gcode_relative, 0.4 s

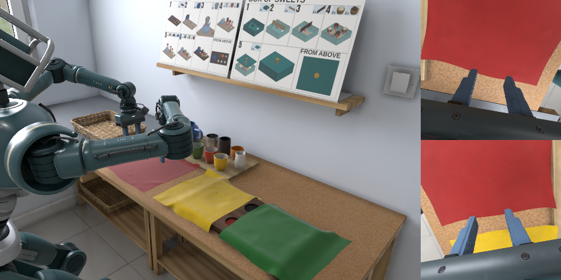R 484 -139 86, 0 9 -100, 100 -1 0, 44. L 481 81 86, 0 -10 -100, -100 -1 0, 43. Base. Camera -202 -1007 631, 67 63 -40, 69 -72 1

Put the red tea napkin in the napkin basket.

T1 G91 G1 X1.3 Y-0.4 Z-11.8 A0.0 B0.0 C0.0 S47.6
T2 G91 G1 X0.5 Y-1.0 Z-11.7 A0.0 B0.0 C0.0 S47.4
